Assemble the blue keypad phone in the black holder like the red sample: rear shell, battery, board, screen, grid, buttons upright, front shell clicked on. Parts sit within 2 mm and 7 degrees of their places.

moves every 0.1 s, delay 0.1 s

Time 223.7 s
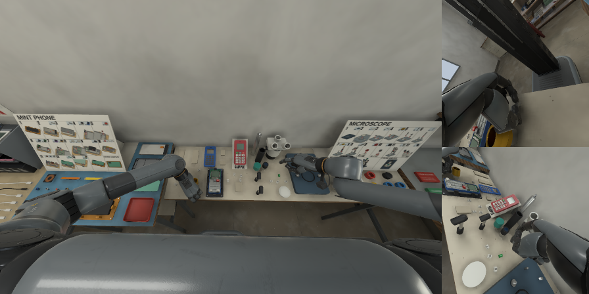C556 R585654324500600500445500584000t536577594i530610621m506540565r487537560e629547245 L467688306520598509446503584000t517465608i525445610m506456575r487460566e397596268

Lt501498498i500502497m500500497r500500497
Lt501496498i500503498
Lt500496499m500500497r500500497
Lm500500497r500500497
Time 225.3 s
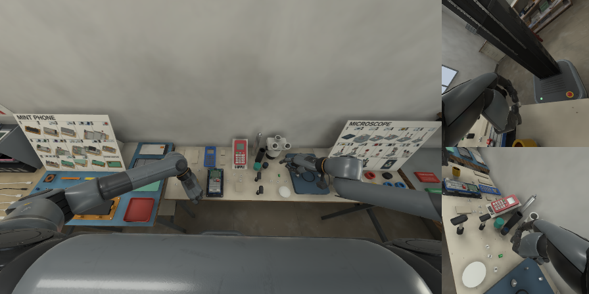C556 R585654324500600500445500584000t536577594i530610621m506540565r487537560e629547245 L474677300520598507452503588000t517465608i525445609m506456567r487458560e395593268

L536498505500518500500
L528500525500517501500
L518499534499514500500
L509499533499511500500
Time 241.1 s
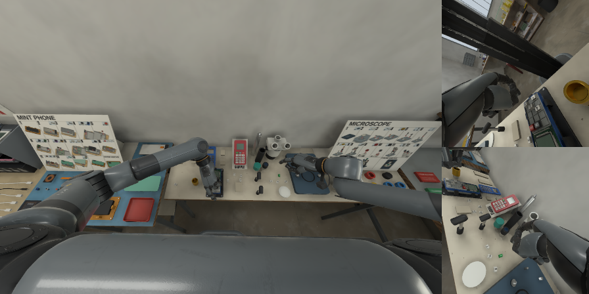C556 R585654324500600500445500584000t536577594i530610621m506540565r487537560e629547245 L494670311541591500486507599000t536423595i530390621m506460565r487463561e411597283

L499465499500494501500
L499460498500488502500
L499463497499481503500
L499471497499476503500
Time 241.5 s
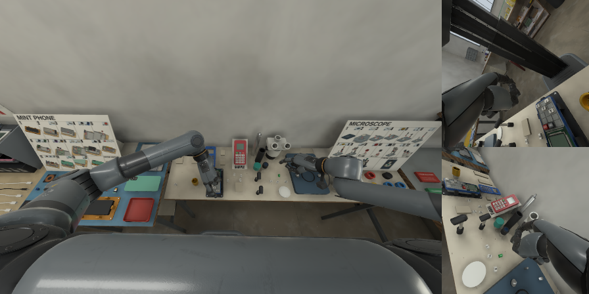C556 R585654324500600500445500584000t536577594i530610621m506540565r487537560e628547245 L493656311539592504476506597000t535423595i530390621m506460565r487463559e405593281

L499481497498474504500
L500489497498473504500
L500495498498473503500
L500499498498474502500
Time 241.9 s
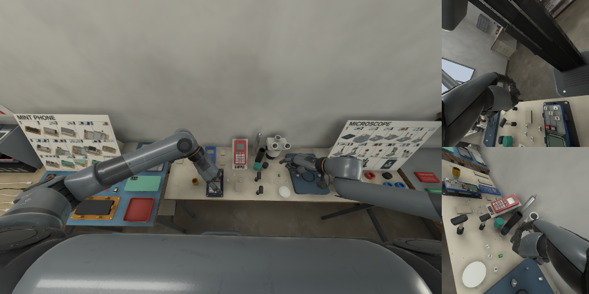C556 R585654324500600500445500584000t536577594i530610621m506540565r487537560e629547245 L493647311530594514445505584000t535423595i530390621m506460565r487463559e397591274

L500500498497474502500
L499499498497474503500
L499499498497474503500
L500500499497474502500
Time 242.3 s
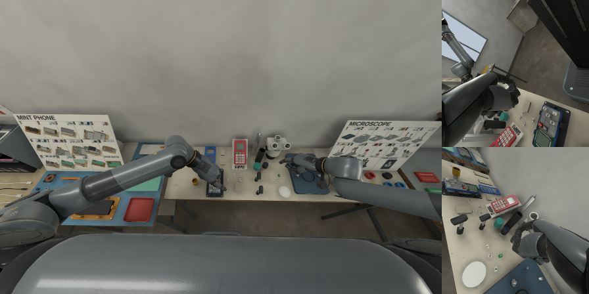C556 R585654324500600500445500584000t536577594i530610621m506540565r487537560e629547245 L492646310517596521414504551000t535423595i530390621m506460565r487463559e393592266

L500500499497473501500
L499500499496473501500
L499500499496474501500
L499500499496474501500
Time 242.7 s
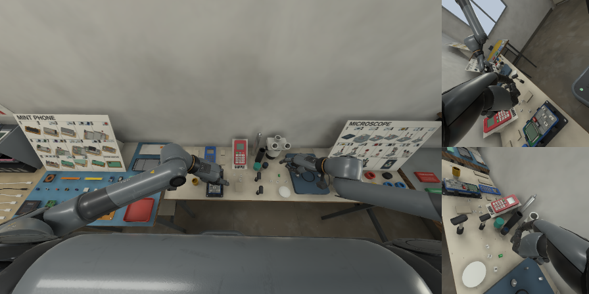C556 R585654324500600500445500584000t536577594i530610621m506540565r487537560e629547245 L492646309506598520401504512000t535423595i530390621m506460565r487463559e392596256

L499500499496474500500
L499501499496473500500
L499501499496473500500
L499501499496474499500
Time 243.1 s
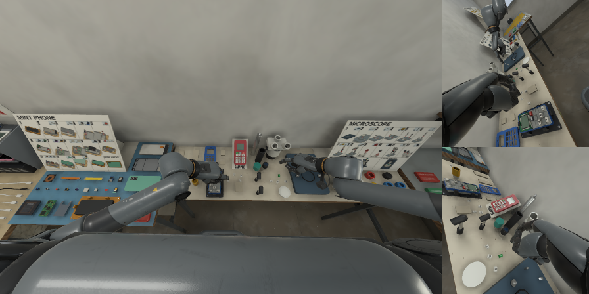C556 R585654324500600500445500584000t536577594i530610621m506540565r487537560e629547245 L491646309499599514404503473000t535423595i530390621m506460565r487463559e398603244

L499501499496474499500
L498503499497474499500e528516470
L498506499497474499500
L498511499497474498500
